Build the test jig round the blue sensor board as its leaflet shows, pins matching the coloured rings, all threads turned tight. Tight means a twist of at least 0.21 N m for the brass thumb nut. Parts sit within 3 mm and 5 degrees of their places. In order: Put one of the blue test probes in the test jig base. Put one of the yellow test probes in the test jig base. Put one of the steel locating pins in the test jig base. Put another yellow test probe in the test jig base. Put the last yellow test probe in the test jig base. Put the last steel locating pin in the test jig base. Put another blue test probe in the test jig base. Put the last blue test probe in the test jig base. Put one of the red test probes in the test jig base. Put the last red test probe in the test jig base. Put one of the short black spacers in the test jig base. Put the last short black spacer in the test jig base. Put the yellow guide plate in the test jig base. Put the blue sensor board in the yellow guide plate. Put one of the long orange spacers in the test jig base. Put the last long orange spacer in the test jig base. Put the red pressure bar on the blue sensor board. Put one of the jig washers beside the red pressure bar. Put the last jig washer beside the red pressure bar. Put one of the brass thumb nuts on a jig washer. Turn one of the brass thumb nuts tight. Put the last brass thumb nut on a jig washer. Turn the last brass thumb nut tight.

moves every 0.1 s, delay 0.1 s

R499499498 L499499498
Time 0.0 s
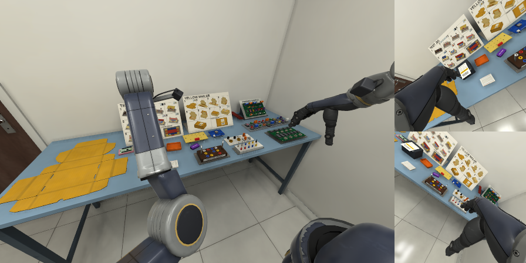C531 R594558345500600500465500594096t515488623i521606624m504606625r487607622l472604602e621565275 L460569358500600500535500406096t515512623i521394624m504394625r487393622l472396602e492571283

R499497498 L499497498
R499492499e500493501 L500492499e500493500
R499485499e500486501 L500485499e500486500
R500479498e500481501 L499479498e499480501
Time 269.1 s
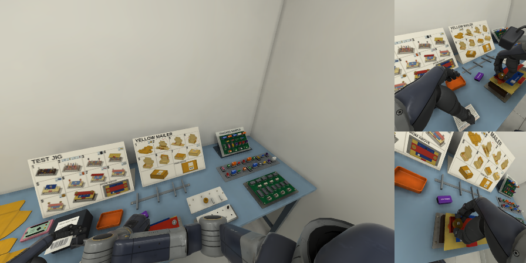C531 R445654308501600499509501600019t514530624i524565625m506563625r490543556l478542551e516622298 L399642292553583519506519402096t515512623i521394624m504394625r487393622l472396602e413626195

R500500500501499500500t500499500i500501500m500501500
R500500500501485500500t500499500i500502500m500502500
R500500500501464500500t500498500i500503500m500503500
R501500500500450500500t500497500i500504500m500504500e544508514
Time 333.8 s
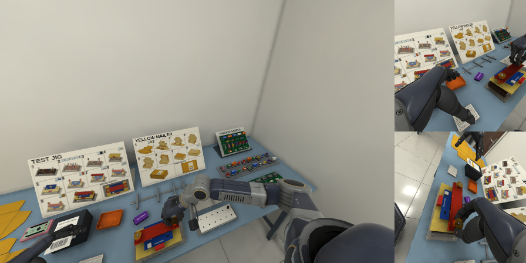C531 R478654321500600501400500497018t511530624i525562626m505563625r489543556l478541551e581602316 L399642292553583519506519402096t515512623i521394624m504394625r487393622l472396602e413626195

R500500499500515500500
R500499499500517500500
R500500499500517500500
R500500499500517500500
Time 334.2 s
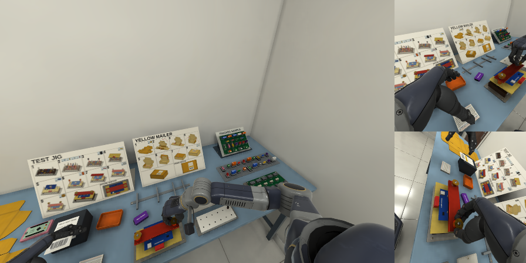C531 R478654321500600500401500514018t512530624i525562626m505563625r489543556l478541551e581605314 L399642292553583519506519402096t515512623i521394624m504394625r487393622l472396602e413626195

R500499499500517500500
R500499499500511500500
Rt514530488i496485494
hold
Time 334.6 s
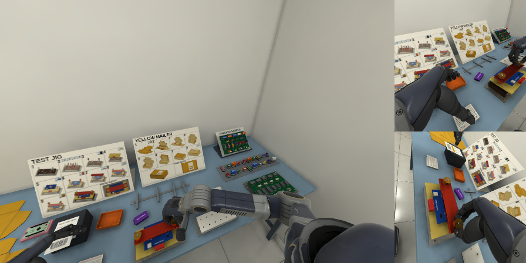C531 R478654321500600500406500534017t511530624i525562626m505563625r489543556l478541551e581611310 L399642292553583519506519402096t515512623i521394624m504394625r487393622l472396602e413626195

hold
R500500500500508500500
R500499500500515500500t516530488
R500499500501518500500
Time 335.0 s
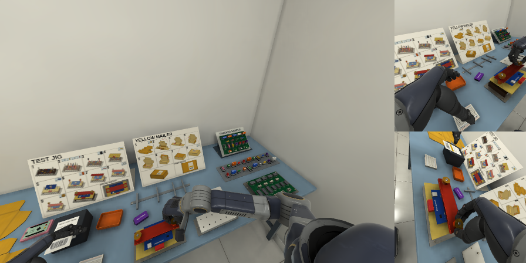C531 R478654321500600500408500538018t511530624i524562625m505563625r489543556l478541551e580612310 L399642292553583519506519402096t515512623i521394624m504394625r487393622l472396602e413626195

R500499500501518500500e490513493
R500499500500518500500
R500500500500517500500
R502499501501511500500t505528488m500486494
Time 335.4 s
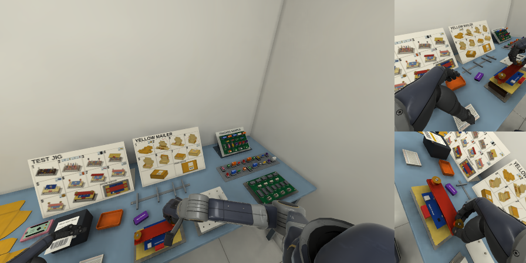C531 R478654320500600500420500560017t520531624i523561625m505564625r489543556l478541551e576618306 L399642292553583519506519402096t515512623i521394624m504394625r487393622l472396602e413626195

R503499502t497521491m500485493
Rt490509496i499490496m500488495
Rt491506498i499490497
Rt494506498
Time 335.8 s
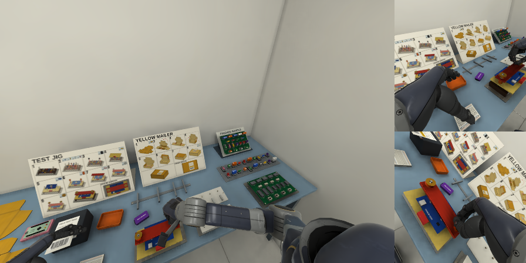C531 R477654321500600500426500567000t528551617i522556624m506560624r489543556l478541551e575620305 L399642292553583519506519402096t515512623i521394624m504394625r487393622l472396602e414626195

Rt493499501i500494498m500493497r500500502l500499501
Rt491487505i501501500m501499499r500499503l501499503
Rt490478507i501507501m501503501r501498508l501498507
Rt490477507m500504501r500499505
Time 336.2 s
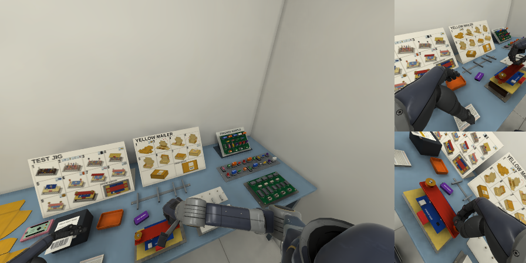C531 R477654321500600500426499568000t528551617i523558625m506561625r490542558l478541552e575620305 L399642292553583519506519402096t515512623i521394624m504394625r487393622l472396602e414626195

Rt488476508m500503501
Rt486476506r500500502l500500502
Rt484475505r500500502l500500502
Rt481472504i500503500m500502500r500500502
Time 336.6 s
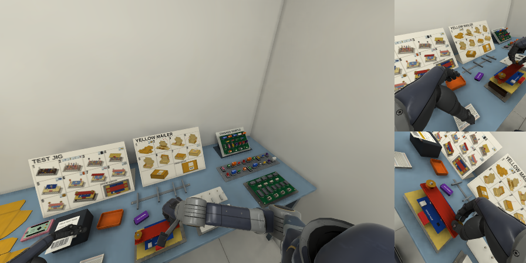C531 R477652321499600501426499568008t527541621i523564625m506565626r490541563l479539558e574620306 L399642292553583520506519402096t515512623i521394624m504394625r487393622l472396602e414626196

R507502502t479470503
R508500502t477468502i500504500m500503500r500499501
R505496502t485482498i500504500m500503500
R502493499t504504500i500504500m500504500
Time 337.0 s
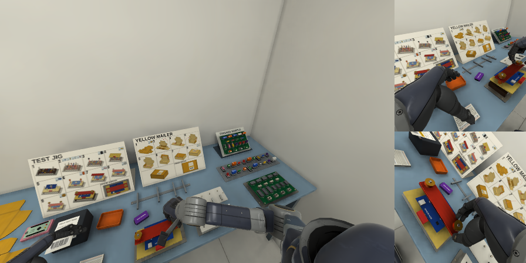C531 R478652321500600501427500568038t507514625i523567625m506567626r490541565l478539560e574620305 L399642292553583519506519402096t515512623i521394624m504394625r487393622l472396602e413626195

R500492498t510511501i500504500m500504500
R500493499t511512501
R503496500
R507498499
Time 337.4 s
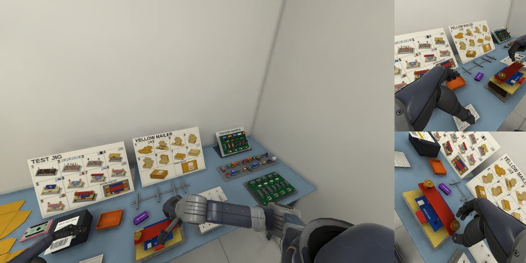C531 R478650321500600501427500568038t513518625i523572625m506572626r490540566l478539560e574619306 L399642292553583519506519402096t515512623i521394624m504394625r487393622l472396602e413626195

R506499499
hold
hold
hold
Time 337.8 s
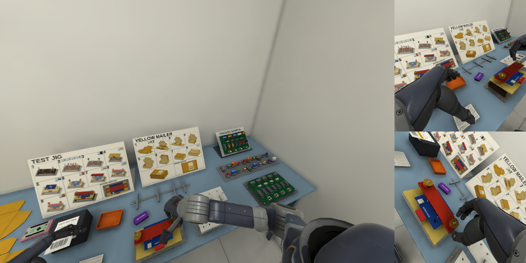C531 R479649321500600501426500568036t515521625i523572625m506572626r490540566l478539560e575619306 L399642292553583519506519402096t515512623i521394624m504394625r487393622l472396602e413626195

hold
R501505499
R501509499
R501510500
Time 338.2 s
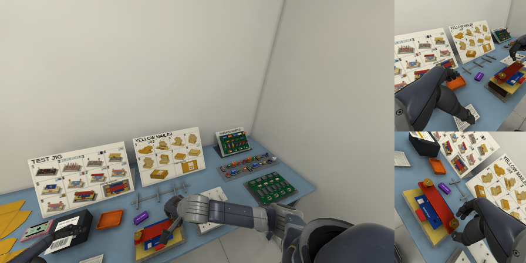C531 R479650321500600501426500568036t515521625i523572625m506572626r490540566l478539560e575619305 L399642292553583519506519402096t515512623i521394624m504394625r487393622l472396602e413626195

R501508500
R501505499
hold
hold
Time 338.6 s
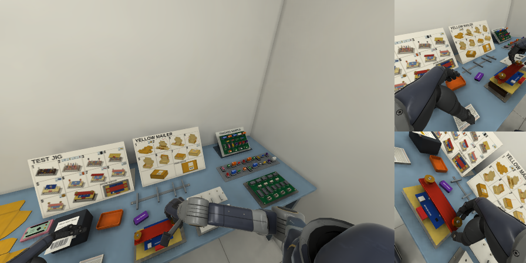C531 R479654321500600501426500568036t515521625i523572625m506572626r490540566l478539560e576620304 L399642292553583519506519402096t515512623i521394624m504394625r487393622l472396602e413626195

hold
R501500499499500500500t500504499i500498500m500498499
R501500499499497500500t501510498i500496499m500495498r500500498l501500498
R501500500500482500500t500504499i500498499m500498499r500501500l501500500e512483512
R501500499500467500500t500498500i500499500m500501500r500500501
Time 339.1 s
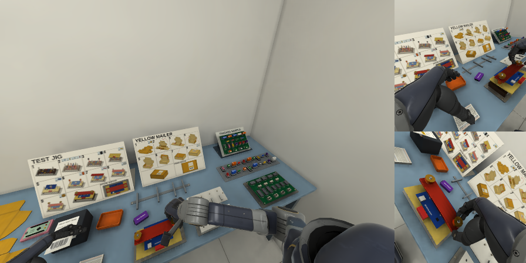C531 R479654321500600500425501566030t515525624i523571625m506570625r490540565l479539559e576620304 L399642292553583519506519402096t515512623i521394624m504394625r487393622l472396602e413626195

R502500499500460500500m500502501l500500501
R502500499500458500500
R501500499499458500500
R500500499499461500500
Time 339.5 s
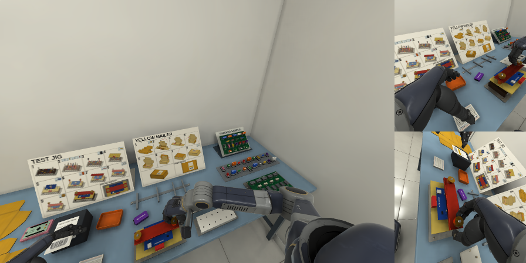C531 R479654321501600500401501516032t515524624i523571625m506571625r490540566l479539560e583604314 L399642292553583519506519402096t515512623i521394624m504394625r487393622l472396602e413626195

R501499499500476501500
R501499499500491501500m500499500
hold
Rt500503500i500496500m500496500
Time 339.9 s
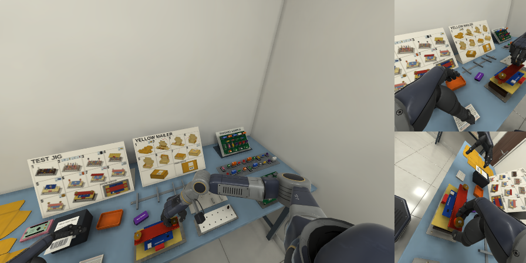C531 R479654321500600500402500479032t515523624i523570625m506571625r490540566l479539560e581598319 L399642292553583519506519402096t515512623i521394624m504394625r487393622l472396602e413626195

Rt500504501i500495500m500499500
Ri500498500
Rt500504500i500501499
Rt500505500i500501500
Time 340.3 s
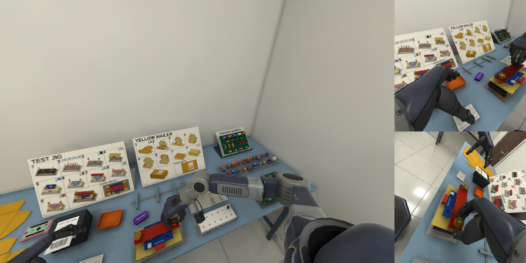C531 R479654321500600500402500479028t515526625i524568626m506570626r490540566l479539560e581598319 L399642292553583519506519402096t515512623i521394624m504394625r487393622l472396602e413626195

Rt500505500
Rt500504500
Rt500505500
Rt500505500
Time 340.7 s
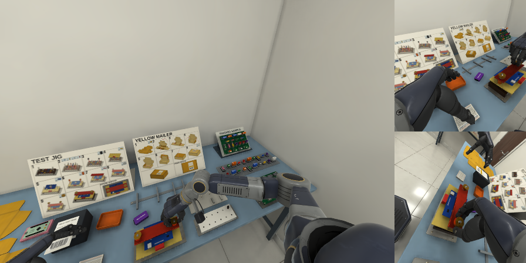C531 R479654321500600500402500479023t515532625i524570626m506570626r490540566l479539560e581598319 L399642292553583519506519402096t515512623i521394624m504394625r487393622l472396602e413626195

Rt500504498i500496499m500497499
Rt501514494i499491497m500492497r500500498l500500498
Rt502524490i498486496m499487495r500500497l501500497
R501500499500501500500t503526489i498486496m499486495r500500497
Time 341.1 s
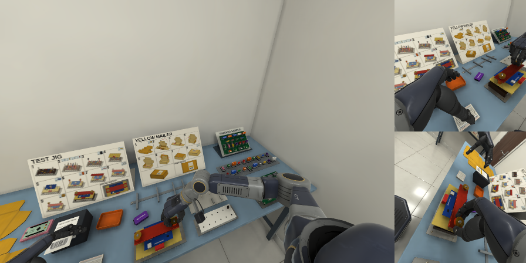C531 R479654321500600500402500479020t515534624i524568625m506570625r490540566l479539559e581598319 L399642292553583519506519402096t515512623i521394624m504394625r487393622l472396602e413626195

R501499499500508500500r500500497l501501497
R501499499500514500500r500500497
R501499499500517500500r500500497l500500498
R501499500500518500500m500486495r500500497l500500498
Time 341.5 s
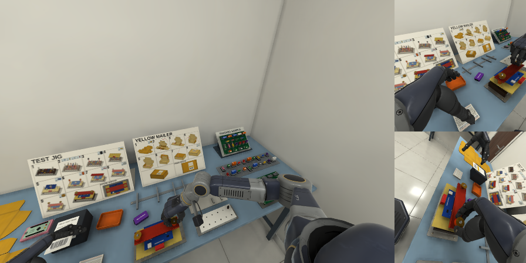C531 R479654321501600500401501490018t514535624i524566625m506569625r490540562l479540556e582599318 L399642292553583519506519402096t515512623i521394624m504394625r487393622l472396602e413626195

R501499500500518500500
R501499501501517500500t507526489i498489497r500501497l500501498e501508494
R501499502501511500500
Rt510525489l500501498
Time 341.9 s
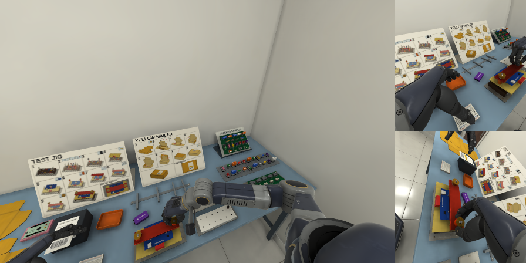C531 R479654320500600500401501516017t510535623i525565625m506570625r490540559l479540553e583602315 L399642292553583519506519402096t515512623i521394624m504394625r487393622l472396602e413626195

hold
Rt511525489r500501499l500501499
Rt509519493i497492498m500489496
Rt503507498i499497499m500496499
Rt500499500i500501500m500501500r500499501l500499501
Rt500498500i500502500m500502500
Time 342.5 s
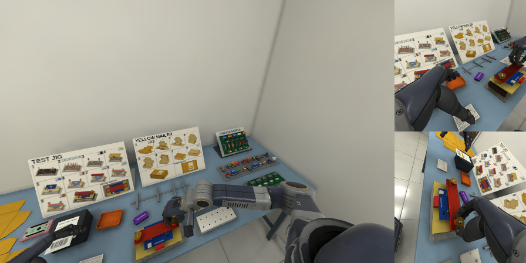C531 R479654321500600500402500519018t511535623i525566625m506570625r490542557l478542551e583603315 L399642292553583519506519402096t515512623i521394624m504394625r487393622l472396602e413626196

R501499501t500497500i500503500m500503500
Rt500497500i499503500m500504500
Rt502490500i499506500m500504500r500500502l500500502
Rt503491501i498506500m500501500r500501504
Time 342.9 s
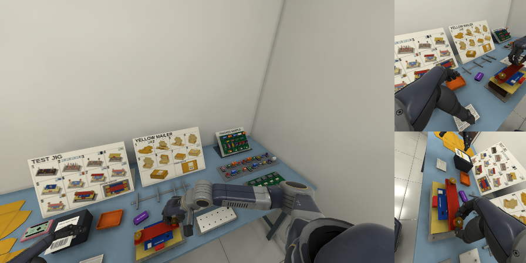C531 R479654321500600500402500519025t510531624i526570625m506573625r490540558l478541552e583603315 L399642292553583519506519402096t515512623i521394624m504394625r487393622l472396602e413626195

Rt503493501i499502500m500498500r500500505l501499505
Rt502497500i499498500
Rt502499500l500500503
Rt501499500r500500502l500500502
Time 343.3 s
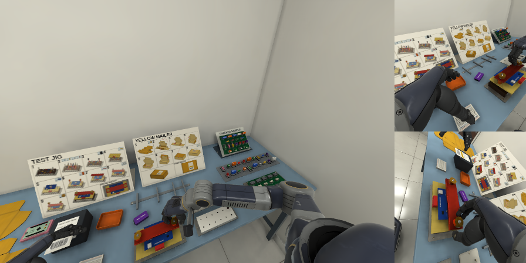C531 R479654321501600500402501519036t514522624i524574625m506573625r491540563l479540557e583603315 L399642292553583519506519402096t515512623i521394624m504394625r487393622l472396602e413626195

hold
R501499500r500500502
Rr500500502
Rl500499501
hold
Rt501500500
R501500499500500501500t501507499i500497500m500497499r499500499l501500499
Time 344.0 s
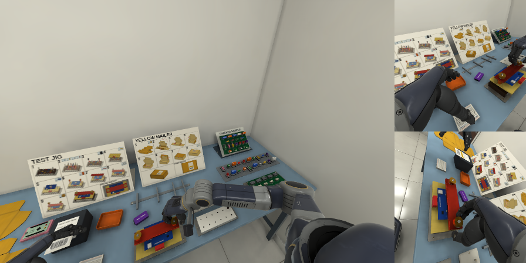C531 R479654321501600500402501519036t515521624i524572625m506572625r491540566l478539560e583603315 L399642292553583519506519402096t515512623i521394624m504394625r487393622l472396602e413626195

R501501499500497501500t500502500i500498500m500498500r499500500l501500500
R501501499500482500500t501510498i499496499m500495499r500500499l500500499
R501500499500467500500t500498500i500499500m500500501r500500501l500500501
R501499500500469500500
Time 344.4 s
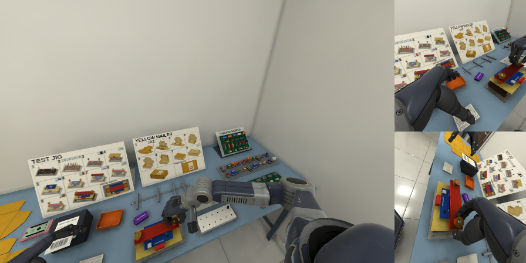C531 R479654321500600500400500501027t516528623i523571625m506570625r490540566l479539559e583600317 L399642292553583519506519402096t515512623i521394624m504394625r487393622l472396602e413626195

R501499499500484500500
R501499498500495501500
hold
Rt500503500i500495500m500494499
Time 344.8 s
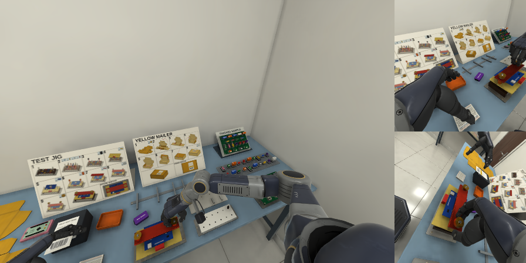C531 R479654321499600500402499478032t515523624i524570625m506571626r490540567l479539560e581595320 L399642292553583519506519402096t515512623i521394624m504394625r487393622l472396602e413626195

hold
Rt500503500i500495500m500499499
Rt500503501i500501500
hold
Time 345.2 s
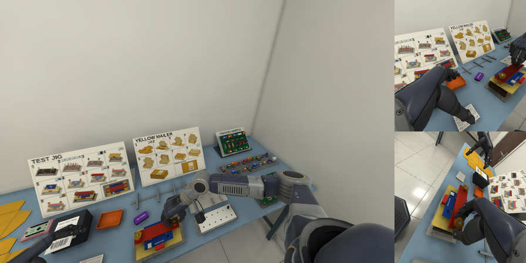C531 R479654321499600500402499478026t515527624i524566626m506569625r490540567l479539560e581596320 L399642292553583519506519402096t515512623i521394624m504394625r487393622l472396602e413626195

Rt500504500
Rt500505500
Rt500505500m500500501
Rt500504500m500500501
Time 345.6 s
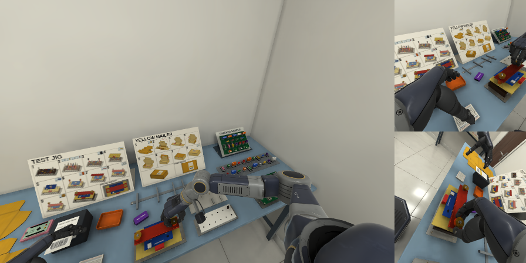C531 R479654321499600500402499479023t515531625i524569626m506570625r490540567l479539560e581596320 L399642292553583519506519402096t515512623i521394624m504394625r487393622l472396602e413626195

hold
Rt500510496i499493498m500494497r500500498l500500499
Rt502521492i498487497m500488495r500500497l501500497
Rt503529487i498483495m499484494
Rm499485494r500500497l501501497
R501499500500504500500t503529487m499485494r500500497l501500497
R501499500500511500500t503530486i497485495r500500497l501500498
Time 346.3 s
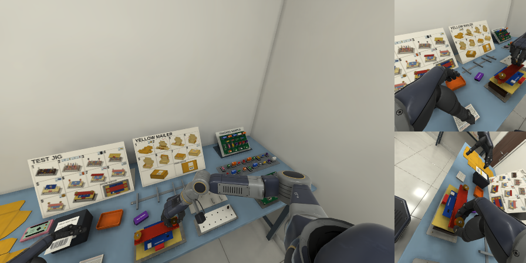C531 R479654321499600500402499479017t516535624i524566625m506568625r490540563l479539557e581596320 L399642292553583519506519402096t515512623i521394624m504394625r487393622l472396602e413626195

R500499499500516500500i497484495m500484494r500500497l500500498
R500499500500517500500t504532485r500500497l500500498
R501499501500517500500t506532485m499483493l500500498
R501499501500518500500t508532485r500501497l500501498
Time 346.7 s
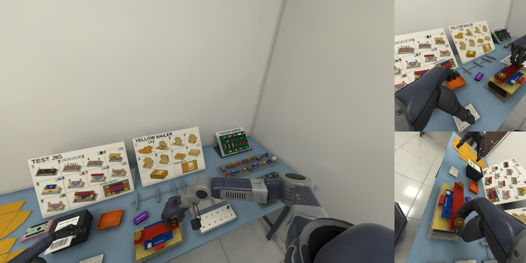C531 R479654320500600499400500499017t512535624i524564625m507569625r490540560l479539554e583597319 L399642292553583519506519402096t515512623i521394624m504394625r487393622l472396602e413626195

R500499502501515500500e500508495
R501499502501508500500
Rt511532485r500501499l500501499
hold
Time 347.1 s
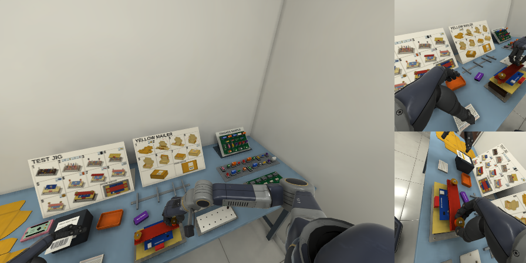C531 R479654320500600500402500518016t510535623i525564625m505569625r490541557l479540552e583600317 L399642292553583519506519402096t515512623i521394624m504394625r487393622l472396602e413626196

Rt512532485i496486495r500502499l500501499
Rt507519494i498492498m500490497r500501500
Rt501502500i500499500m500499500r500499500l500499500
Rt500499500i500501500m500501500l500499501
Rt500498500i500503500m500503500
R501499501500501500500t500497500i499504500m500504500
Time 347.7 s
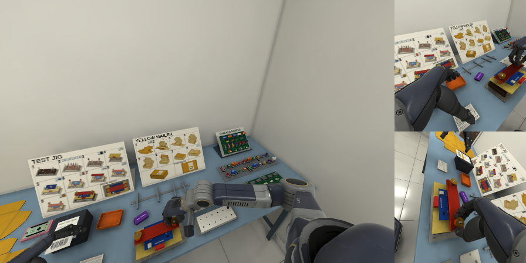C531 R479654321500600500402500518020t510533624i526566625m505570625r490541556l478540551e583600316 L399642292553583519506519402096t515512623i521394624m504394625r487393622l472396602e413626196

Rt501490500i499507500m500507500r500500502l501500502
R501500500t503489500i499507500m501504500r500499505l501498503
Rt504492500i498505500m501500500l501499505
Ri499500500m501496500l500499503
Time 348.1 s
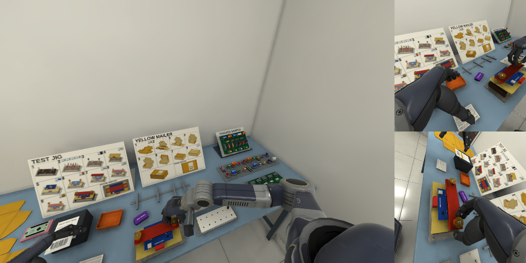C531 R479654321500600500402500519037t512523624i525573625m506576625r491540560l479539554e583600316 L399642292553583519506519402096t515512623i521394624m504394625r487393622l472396602e413626195

Rt502499500i499498500r500500502l500499502
Rr500500502l500500502
R501499500
Rr500500502l501500502
Rr500500502
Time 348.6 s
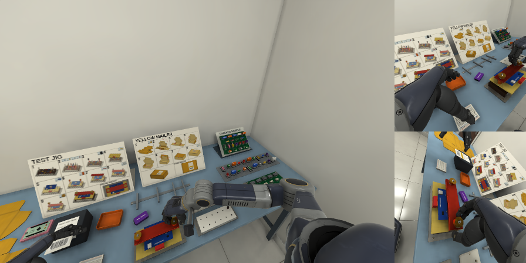C531 R479654321500600500402500519036t514521624i524572625m506572625r491540563l478539558e583600316 L399642292553583519506519402096t515512623i521394624m504394625r487393622l472396602e413626195

Rl500500501
Rr499500502
hold
Rt501502500i500498500m500499500
Rt501511498i499494499m500495498r500501498l501501499
R500500499501492500500t501504500i500498500m500498500r500501500l501500500
R501501499501477499500t501512498i499494499m500494499r500501498l500500499
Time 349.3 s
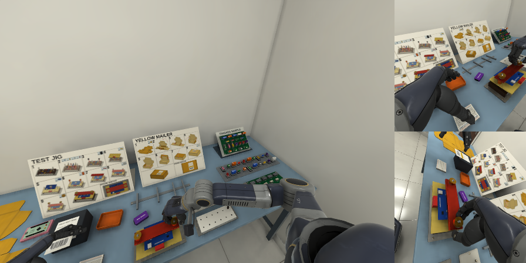C531 R479654321500600500402500519031t515524624i524570625m506570625r490540566l479539559e583600316 L399642292553583519506519402096t515512623i521394624m504394625r487393622l472396602e413626195

R501501499500466499500t500495501i500501500m500502501r500500501l500500501
R501499499500474500500
R501499498500489501500
hold
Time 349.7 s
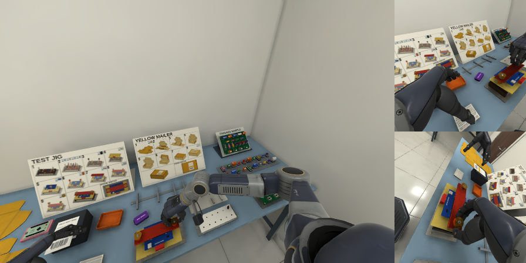C531 R479654321501600501402501481029t515526624i523570625m506570625r490540566l479539559e581593321 L399642292553583519506519402096t515512623i521394624m504394625r487393622l472396602e414626195

Rt500501500i500499500m500499500
Rt500505500i500496500m500495500
R501500500
Rt500504500i500496500m500501500
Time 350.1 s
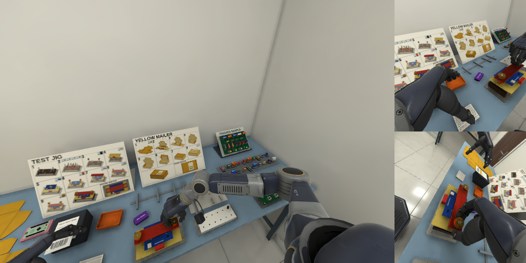C531 R479654321500600501402500479029t515525624i523569625m506569625r490540566l479539560e580593322 L399642292553583519506519402096t515512623i521394624m504394625r487393622l472396602e413626195

Rt500504500i500501500m500501500
Ri500501500
Rt500503500
Rt499503500
